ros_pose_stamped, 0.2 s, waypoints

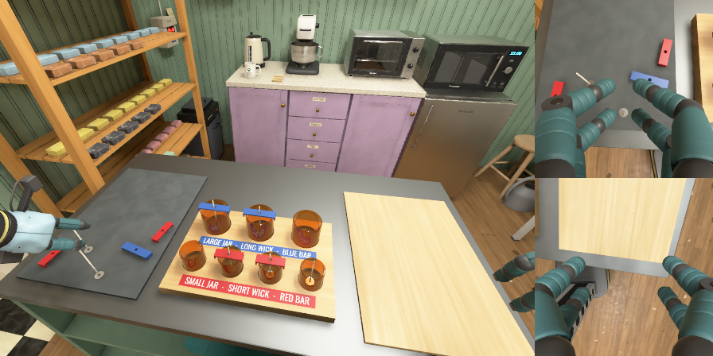R 283 -380 233, 20 -1 -98, -4 -100 0, 76, tips 19 -46 131, 19 46 131, -19 46 131, -19 -47 131. L 473 377 149, 59 -10 -80, -17 -99 0, 16, tips 19 16 131, 19 -16 131, -19 -16 131, -19 16 131. Base. Camera 137 -3 547, 78 -3 -62, -4 -100 0
right_pose: {position: {x: 0.2832, y: -0.3804, z: 0.2328}, orientation: {x: 0.994, y: -0.020, z: 0.103, w: 0.003}}
right_gripper: {position: 0.0763}
right_thumb: {thumb_x: 0.0185, thumb_y: -0.0461, thumb_z: 0.1314}
right_index: {index_x: 0.0186, index_y: 0.0464, index_z: 0.1313}
right_middle: {middle_x: -0.0186, middle_y: 0.0460, middle_z: 0.1313}
right_ring: {ring_x: -0.0186, ring_y: -0.0466, ring_z: 0.1312}
left_pose: {position: {x: 0.4729, y: 0.3775, z: 0.1487}, orientation: {x: 0.945, y: -0.080, z: 0.315, w: 0.027}}
left_gripper: {position: 0.0159}
left_thumb: {thumb_x: 0.0186, thumb_y: 0.0162, thumb_z: 0.1311}
left_index: {index_x: 0.0186, index_y: -0.0159, index_z: 0.1309}
left_middle: {middle_x: -0.0186, middle_y: -0.0160, middle_z: 0.1311}
left_ring: {ring_x: -0.0186, ring_y: 0.0163, ring_z: 0.1314}
base: {forward: 0.0000, left: 0.0000, turn_left: 0.000}

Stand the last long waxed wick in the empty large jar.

right_pose: {position: {x: 0.2832, y: -0.3805, z: 0.2328}, orientation: {x: 0.994, y: -0.020, z: 0.103, w: 0.003}}
right_gripper: {position: 0.0766}
right_thumb: {thumb_x: 0.0183, thumb_y: -0.0462, thumb_z: 0.1317}
right_index: {index_x: 0.0186, index_y: 0.0472, index_z: 0.1312}
right_middle: {middle_x: -0.0186, middle_y: 0.0467, middle_z: 0.1312}
left_pose: {position: {x: 0.4728, y: 0.3775, z: 0.1278}, orientation: {x: 0.945, y: -0.079, z: 0.315, w: 0.027}}
left_gripper: {position: 0.0155}
left_thumb: {thumb_x: 0.0186, thumb_y: 0.0157, thumb_z: 0.1312}
left_index: {index_x: 0.0186, index_y: -0.0164, index_z: 0.1316}
left_middle: {middle_x: -0.0186, middle_y: -0.0159, middle_z: 0.1311}
base: {forward: 0.0000, left: -0.0001, turn_left: 0.000}
